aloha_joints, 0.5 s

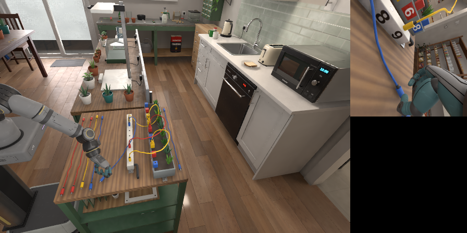R joints 38 51 25 98 81 -44 -94, 508 -237 822, -24 -32 -92, 81 -59 0, 13, tips 14 22 91, 14 57 92, 6 37 62. Torso joints 564. Base. Camera 696 -763 1595, 22 75 -63, 97 -24 6
[0.656, 0.891, 0.439, 1.710, 1.411, -0.764, -1.633, 0.16, 0.014, 0.022, 0.091, 0.014, 0.057, 0.092, 0.006, 0.037, 0.062, 0.564, 0.000, 0.000, 0.000]

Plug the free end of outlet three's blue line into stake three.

[0.637, 0.950, 0.413, 1.686, 1.357, -0.757, -1.576, 0.16, 0.014, 0.022, 0.091, 0.014, 0.057, 0.092, 0.006, 0.037, 0.062, 0.564, 0.000, 0.000, 0.000]
